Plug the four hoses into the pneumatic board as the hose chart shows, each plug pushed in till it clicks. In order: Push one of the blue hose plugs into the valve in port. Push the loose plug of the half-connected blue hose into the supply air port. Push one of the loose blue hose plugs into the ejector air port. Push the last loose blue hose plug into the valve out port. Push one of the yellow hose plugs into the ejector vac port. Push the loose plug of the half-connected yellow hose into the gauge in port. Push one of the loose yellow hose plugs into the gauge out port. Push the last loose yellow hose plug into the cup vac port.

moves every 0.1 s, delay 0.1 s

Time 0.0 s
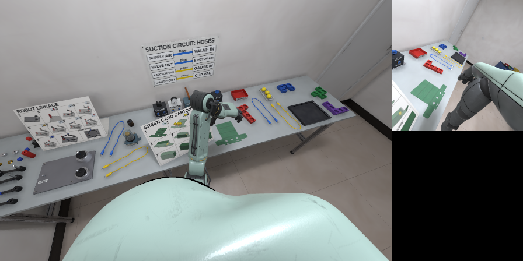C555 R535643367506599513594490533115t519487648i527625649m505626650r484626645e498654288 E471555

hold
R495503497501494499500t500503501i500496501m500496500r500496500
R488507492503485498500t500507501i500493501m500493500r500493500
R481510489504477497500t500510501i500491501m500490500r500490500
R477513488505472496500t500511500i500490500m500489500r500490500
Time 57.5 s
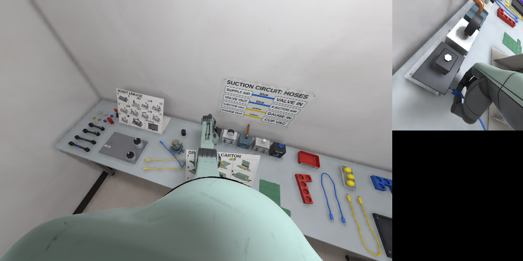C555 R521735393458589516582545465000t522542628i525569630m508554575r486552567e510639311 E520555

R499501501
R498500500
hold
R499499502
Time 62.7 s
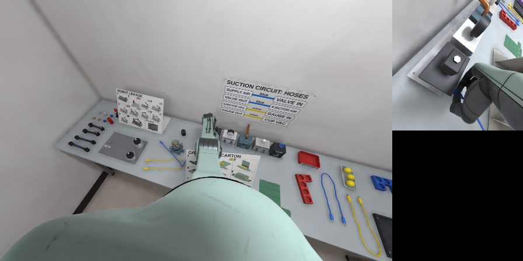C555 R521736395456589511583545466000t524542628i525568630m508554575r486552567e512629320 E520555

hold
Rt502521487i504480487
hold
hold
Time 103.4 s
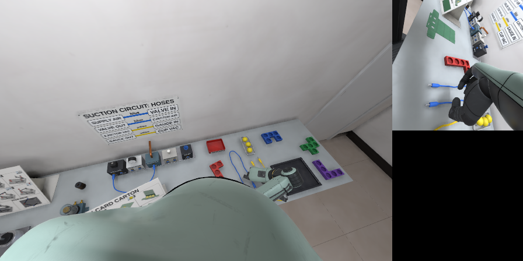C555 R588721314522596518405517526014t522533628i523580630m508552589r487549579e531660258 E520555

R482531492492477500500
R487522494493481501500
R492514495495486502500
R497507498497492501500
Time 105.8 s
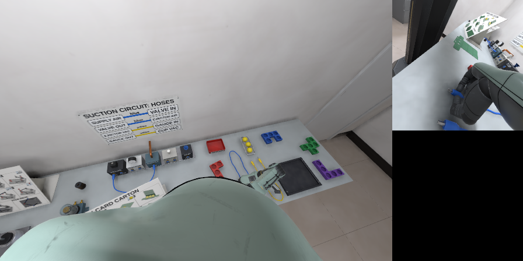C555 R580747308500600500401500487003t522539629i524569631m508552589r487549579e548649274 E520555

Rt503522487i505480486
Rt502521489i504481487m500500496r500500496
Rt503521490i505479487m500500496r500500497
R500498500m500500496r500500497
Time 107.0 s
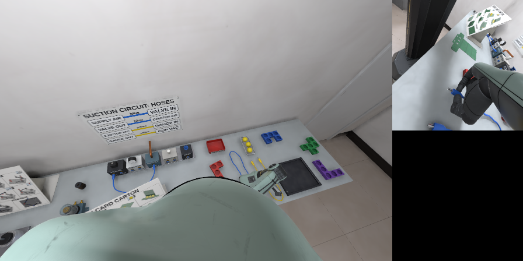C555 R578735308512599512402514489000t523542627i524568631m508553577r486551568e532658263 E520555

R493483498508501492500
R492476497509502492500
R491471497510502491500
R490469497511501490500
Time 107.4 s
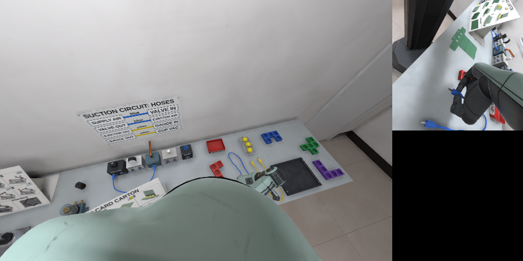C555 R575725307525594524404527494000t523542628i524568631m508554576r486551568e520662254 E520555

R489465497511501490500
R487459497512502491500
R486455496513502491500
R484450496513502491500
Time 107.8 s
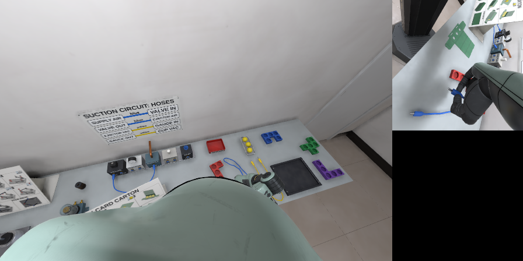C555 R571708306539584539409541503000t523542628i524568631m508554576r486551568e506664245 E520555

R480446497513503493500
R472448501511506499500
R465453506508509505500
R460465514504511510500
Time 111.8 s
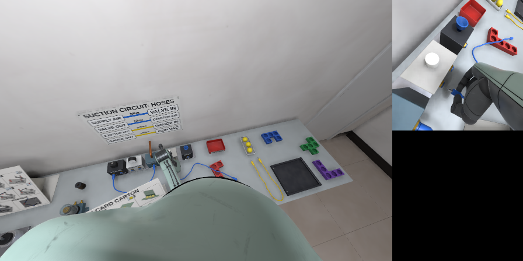C555 R451735335449586494584551517000t522542628i525568631m508554576r486552567e497664255 E520555

hold
hold
hold
hold
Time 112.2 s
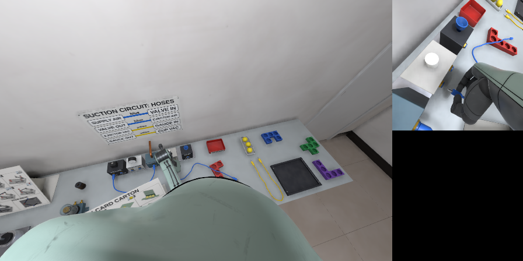C555 R451735335449586494584551517000t522542628i525568631m508554576r486552567e497664254 E520555

R500499502497501499500
R499498504495503499500
R499498505494503499500
R499499505494503498500
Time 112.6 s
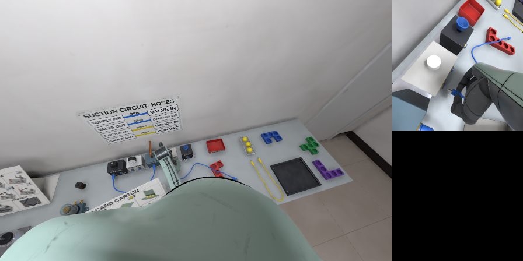C555 R451734337450586491585551512000t522542628i525568631m508554576r486552567e496663257 E520555

R499499503496502499500
hold
hold
hold
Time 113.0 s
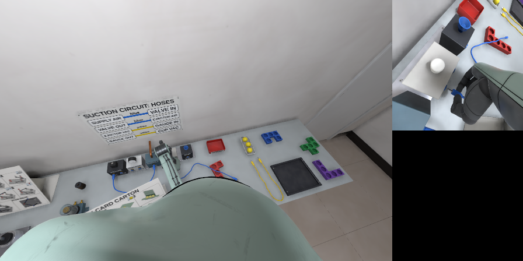C555 R451734337450586488586551508000t522542628i525568631m508554576r486552567e494662261 E520555

hold
R500500501
R499500503
R499500504
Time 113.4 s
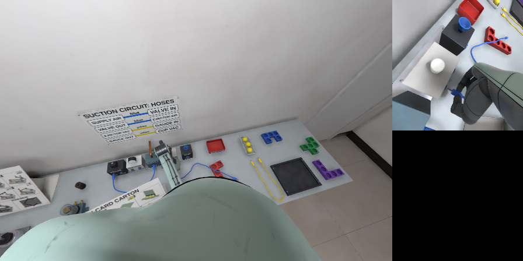C555 R451734337450586488586551508000t522542628i525568631m508554576r486552567e494662262 E520555

R499499503
R499499503
R499500504
R499500504
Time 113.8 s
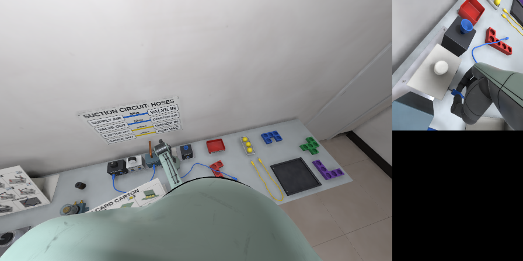C555 R450734339450586488586551508000t522542628i525568631m508554576r486552567e493662263 E520555

R499500505
R499500505
R499499504
Rt504519491
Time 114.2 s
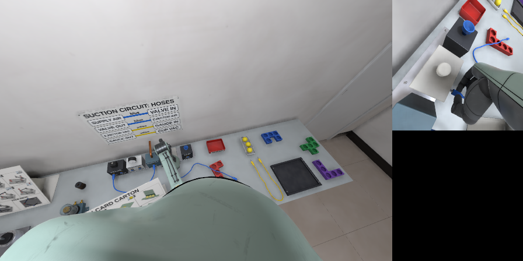C555 R450734341450586488586551508000t521542628i525568631m508554576r486552567e492662265 E520555

hold
hold
R498500504
R498500507
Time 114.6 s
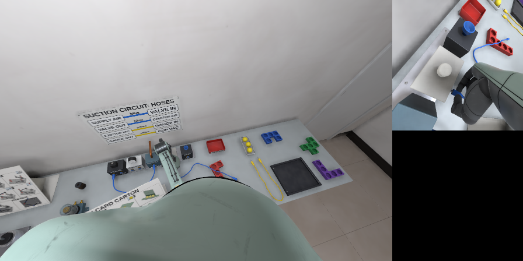C555 R450734341450586488586551508000t521542628i525568631m508554576r486552567e492662265 E520555

R498499508
R497499509
R497499510
R496499511
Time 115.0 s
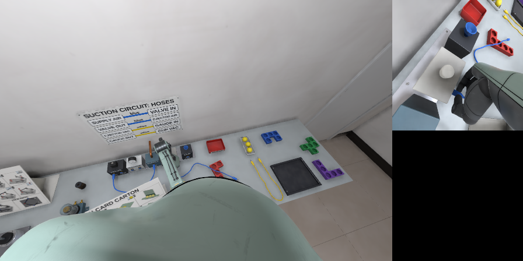C554 R450734343450586488586551508000t520542628i525568631m508554576r486552567e491661267 E520555

R497499510
R497499509
R496499509
R496499510
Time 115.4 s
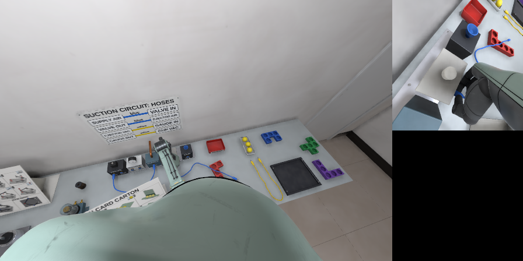C554 R449734344450586488586551508000t519542627i524568631m508554576r486552567e491661269 E520555

Rt506521488i505479485
R497499508
R498498505
R499498501
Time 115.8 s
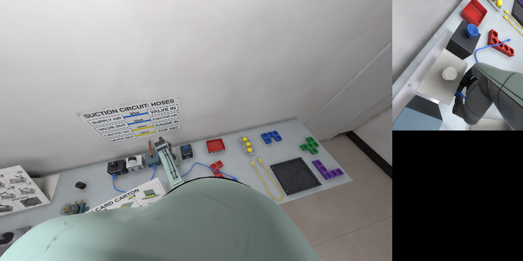C554 R449734344450586488586551508000t518542627i524568631m508554576r486552567e491661269 E520555

R499499499
R500499497
R500499497
hold
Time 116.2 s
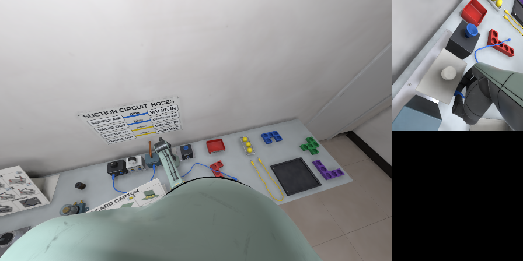C555 R450734343450586488586551508000t520542627i524568631m508554576r486552567e491661266 E520555

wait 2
R500499499t504516492i504483490
Rt501506498i501494497
Rt500499500i501500500
Ri500501500
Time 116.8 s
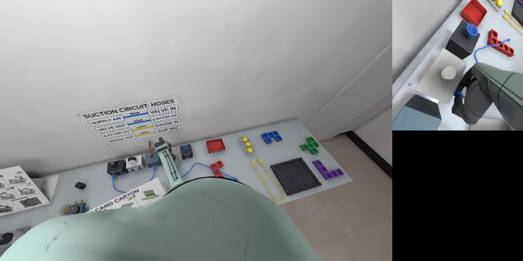C555 R450734343450586488586551508000t520542628i524568631m508554576r486552567e491661267 E520555

Rt500499500
Rt500499500i499500499
Rt500497500i499502499
Rt501492501i499508499m500499504r500498504
Rt502493501i499509499m500499508r500497507
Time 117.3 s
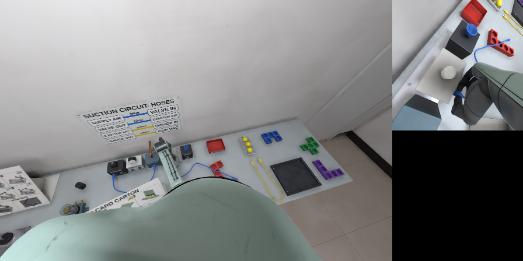C555 R450734343450586488586551508003t520540628i524571631m508554576r486552567e491661267 E520555

Rt502497501i499506500m500498509r500497509
Rt501501500i500501500m500500507r500499507
Ri500498500m500500505r500500505
Rm500501504r500500503
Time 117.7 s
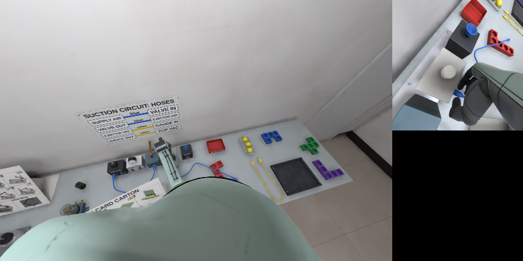C555 R450734343450586488586551508012t522534629i523579630m508552586r487549576e492661267 E520555

Ri500499500
Rr500500501
R501499500t501500500
R507490498
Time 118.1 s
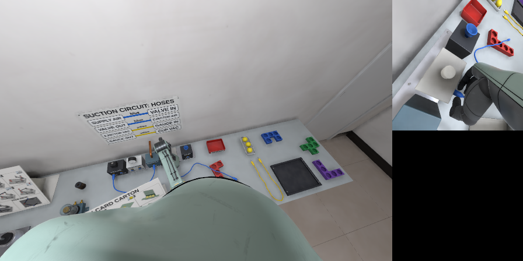C555 R450734343450586488586551508010t522535628i523577630m508553589r487549579e492661267 E520555

R514480496501501498500
R520476495505506493500
R525477493508511487500t500498500i500502500
R533482491511516483500
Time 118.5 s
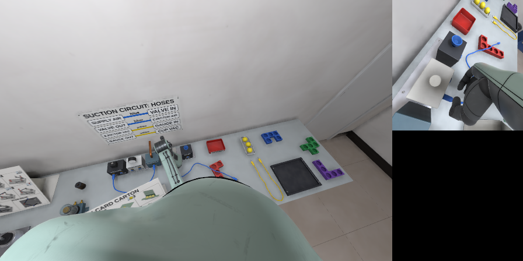C555 R457726341456590495590544505010t522535628i523577630m508553589r487549579e494662263 E520555

R541488491512519482500
R549495491511520484500
R555500491510521486500
R558501490507520490500
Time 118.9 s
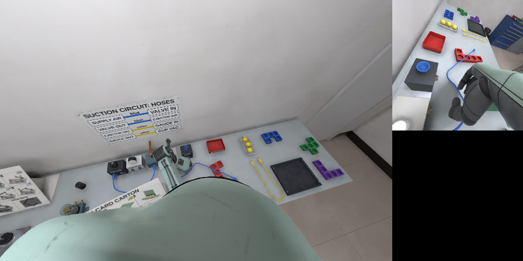C555 R477721338481596520596522483013t522534628i523579630m508553590r487549579e498664254 E520555

R558500490505519493500
R558499491503519495500
R558499490502519496500
R559498490502520497500
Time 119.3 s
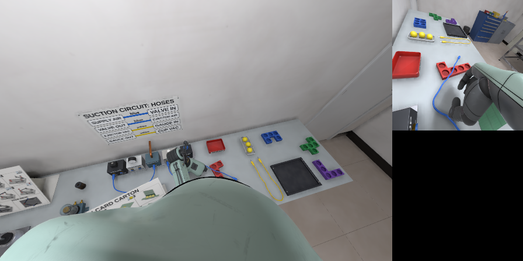C555 R503721335497596529589516458013t522534628i523579630m508553590r487549579e502664246 E520555

R559497489502520498500
R558497488503521499500
R558498488503522500500
R556501488503523501500
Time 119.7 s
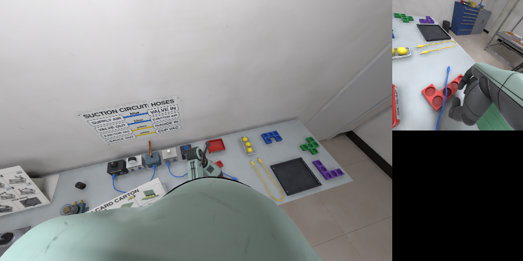C555 R529720330506594532572518433013t522534628i523579630m508553590r487549579e503664243 E520555

R553504488502525502500
R549510489501527503500
R545516492500528505500
R536522493497529507500
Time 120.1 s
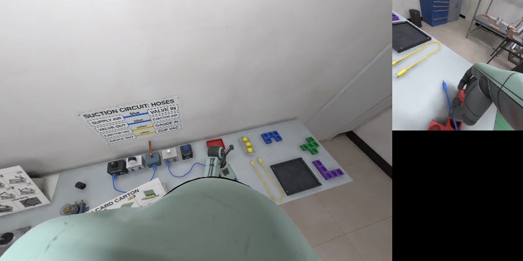C555 R552723325513594531541523412013t522534628i523579630m508553590r487549579e505664248 E520555

R528524495495528507500
R518521497494523506500
R510516499494517505500
R505509499496509503500
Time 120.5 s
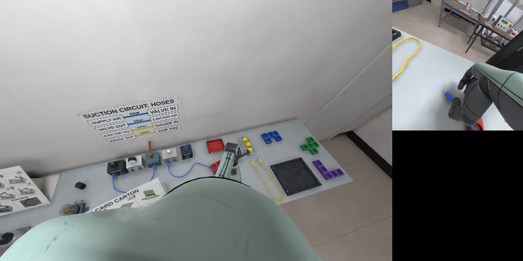C555 R563733322513597519503519402013t522534628i523579630m508553590r487549579e512662263 E520555

hold
R500500500500501500500
hold
R500500500
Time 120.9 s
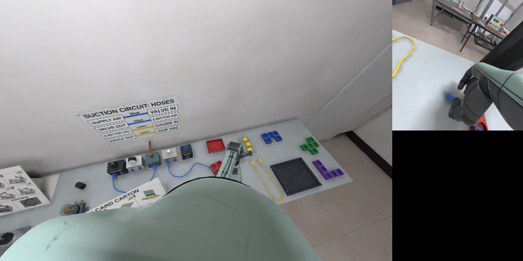C555 R564735322512598516496517402013t522534628i523579630m508553590r487549579e515661267 E520555

hold
R501504501497503506500
R503509502494506513500
R505511502494508515500
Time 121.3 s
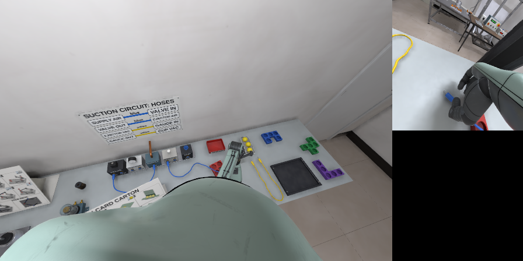C554 R564736322507599513492514401013t522534628i523579630m508553590r487549579e517660270 E520555

R505510502494508515500
R503509502495507514500
R501510501496505510500
R500512500498503506500
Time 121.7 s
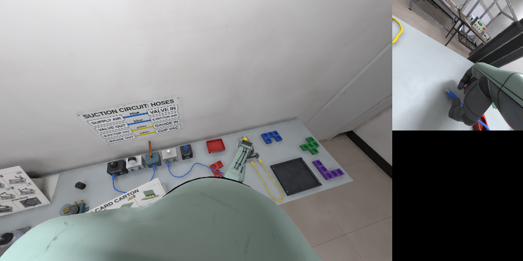C555 R564741322486599505479502402013t522534628i523579630m508553590r487549579e528653282 E520555

R499512500499501503500
R498510501t500501500i500499500
R498506501t500504500i501495500
Rt500505500
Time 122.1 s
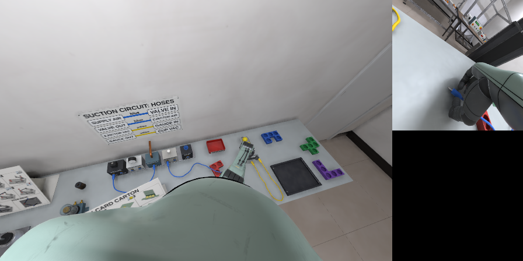C555 R564746323482598504478500402013t522534628i523579630m508553590r487549579e534649288 E520555

Ri501495500
Ri500495500
Ri500495500
Rt500501500i500495500
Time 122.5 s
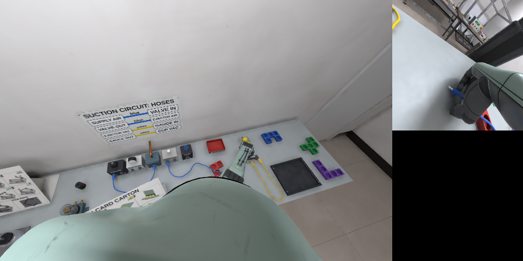C555 R563746323482598504478500402005t523539628i524572631m508553590r487549579e534649289 E520555

Rt500502500i501495500
Rt500502499i500497498
Rt501511494i502490493m500500497r500500497
Rt502519489i503483488m500499496
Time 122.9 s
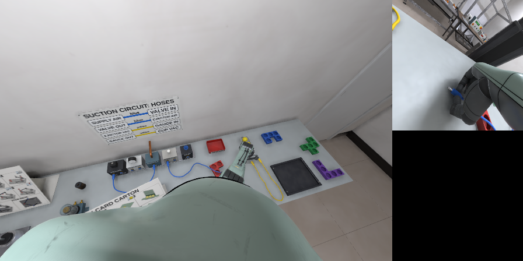C555 R564746323482598504478500402003t522539629i524568630m508553589r487549579e534649289 E520555

Rt503521488i504481488r500500496
Rt503522489i503480488m500500496r500500497
Rt504521490m500500496r500500497
Ri503480488m500500496r500500497
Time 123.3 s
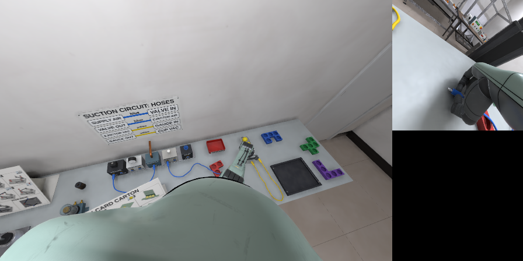C555 R563746323482598504478500402000t521542627i526568630m508552584r487549575e534649288 E520555

Ri503479487m500500496r500501497
hold
R500499500m500500496r500501497
R501493500502499499500
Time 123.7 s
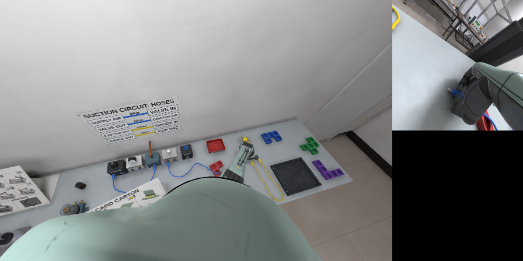C555 R563746323482598504478500402000t521542627i525567630m508552580r487550571e534649289 E520555

R501485499504499497500m500501497r500501497
R500482499505498496500
R498485499507496494500
R496488500508495492500
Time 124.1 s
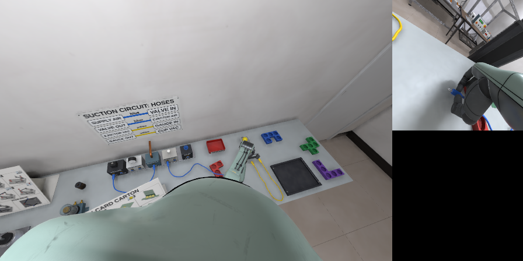C555 R564740323487599510481507402000t521542627i525567631m508553576r486551568e529654282 E520555

R494489500509495492500
R494490500510495492500
R494486499510494490500
R491480500510493488500
